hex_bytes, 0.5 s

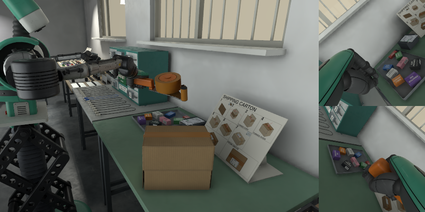R -96 248 959, 10 95 30, 32 -32 89, 0, tips 40 70 99, 20 36 77, 6 34 77, -7 30 76, -18 28 75. L -291 260 1405, 42 91 1, -91 42 -6, 0, tips 15 -41 124, 21 -51 126, 4 -49 125, -12 -51 122, -28 -90 109. Base. Camera 574, 0 31 95, 100 -1 0

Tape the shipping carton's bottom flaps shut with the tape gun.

BBEA17C3588A82B837FFF800800800800800800800800800800800800800800800800800800800800800FFF800800800800800800800800800800800800800800800800800800
